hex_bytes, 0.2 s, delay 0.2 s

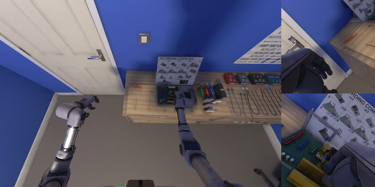R 334 865 341, -2 100 7, 1 -7 100, 0, tips 14 39 124, 21 54 126, 5 54 125, -12 43 56, -28 41 51. L -341 681 213, 0 100 0, -26 0 -96, 32, tips 15 -23 124, 23 -71 125, 5 -70 125, -11 -40 66, -27 -38 59. Base. Head 0 66. Camera 926, 0 91 41, 100 0 0

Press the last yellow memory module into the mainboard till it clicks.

8018077FD800800800F2F7FE7E17FF80282480380081C802800800800800800800800800800800800800A9C800800800800800800800800800800800800800800800800800800800800
